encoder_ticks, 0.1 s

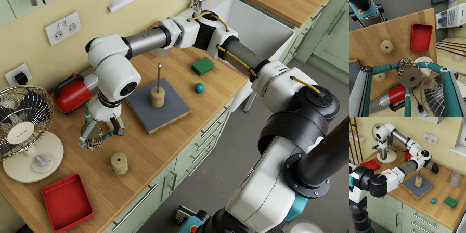R joints 86 18 -76 102 -106 89 -138, 490 117 235, 27 22 -94, 73 59 35, 53, tips 0 -32 199, 29 17 199, -28 17 199. Torso joints 482. Camera 82 339 995, 28 -48 -83, -78 -61 9
3025,2256,1189,3207,846,3060,480,53,0,-32,199,29,17,199,-28,17,199,482

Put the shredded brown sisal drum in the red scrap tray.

3007,2164,1161,3132,820,3018,426,38,0,-21,197,11,8,194,-12,8,194,482
